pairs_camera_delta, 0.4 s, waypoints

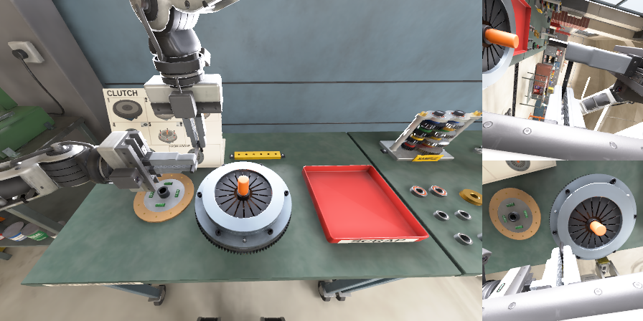R -88 -42 335, 0 71 71, 100 -3 3, 5. L -94 4 293, 100 -2 2, 0 -71 -70, 6. Base. Head 0 45. Camera 490, 0 -71 -71

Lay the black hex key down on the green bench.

R: position x=-1 y=+1 z=-1 rotation rx=+0.0 ry=+0.0 rz=+0.0 grip=-5 | L: position x=-1 y=+0 z=+0 rotation rx=+0.2 ry=+0.0 rz=-0.1 grip=-6 | base forward=+0 left=+0 turn_left=+7.0
